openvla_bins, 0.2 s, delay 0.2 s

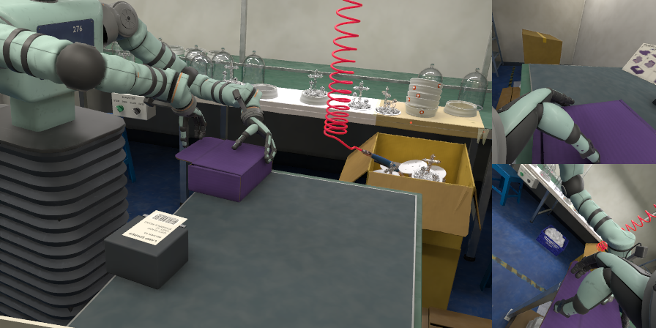R -148 -69 1400, -3 90 44, 45 -38 81, 54, tips 13 6 104, 17 72 105, 4 72 105. L 14 -31 1388, -43 79 -44, -90 -31 32, 81, tips 12 10 102, 18 -88 105, 3 -89 106. Base. Camera 1416, 4 -92 -39

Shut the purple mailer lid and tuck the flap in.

128 141 132 128 128 128 169 128 128 128 128 128 128 128 128 128 128 128 128 128 128 128 255 128 128 128 128 128 128 128 128 128 128 128 128
